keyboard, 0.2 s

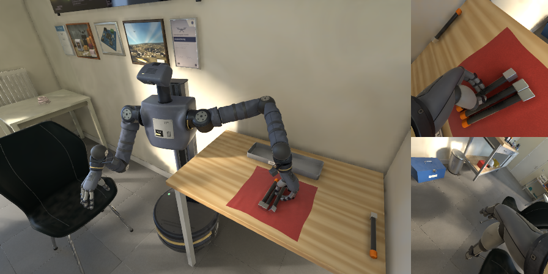R -560 740 702, 0 100 0, -31 0 -95, 96, tips 15 -12 123, 21 106 124, 4 106 125, -13 107 122, -28 104 102. L 293 712 644, -28 94 20, -76 -34 55, 15, tips 15 -31 125, 23 -61 125, 7 -61 126, -10 -42 56, -22 -41 51. Base. Camera 734, -3 52 85, 100 6 0

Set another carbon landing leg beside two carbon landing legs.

L> a2 r4 w2 i2 j2 z6 thumb 0 1 0 index 0 -2 0 middle 0 -1 0
